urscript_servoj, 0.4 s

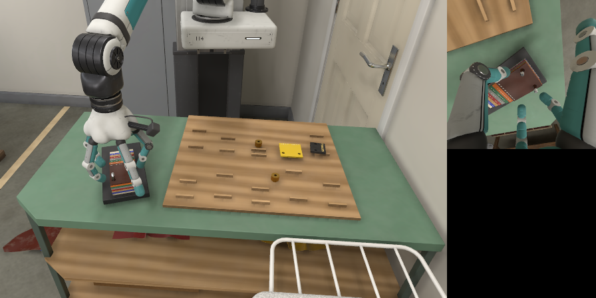R joints 23 58 62 0 61 57, 700 -263 67, 0 1 -100, 17 -98 -1, 73, tips 0 -45 146, 112 -37 129, 26 36 146, -26 36 146, -113 -36 129. Torso joints 712. Base. Camera 1319 -119 540, -81 12 -57, 12 99 3
servoj([0.3929, 1.0063, 1.0784, 0.0064, 1.0596, 1.0002])
rq_move(137)
set_thumb([0.000, -0.045, 0.146])
set_index([0.112, -0.037, 0.129])
set_middle([0.026, 0.036, 0.146])
set_ring([-0.026, 0.036, 0.146])
set_little([-0.113, -0.036, 0.129])
set_torso([0.712])
set_base([0.000, 0.000, 0.0000])

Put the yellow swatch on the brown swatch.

servoj([0.3192, 0.8462, 1.2599, 0.0072, 1.0383, 1.0381])
set_ring([-0.026, 0.037, 0.146])
set_little([-0.113, -0.037, 0.129])
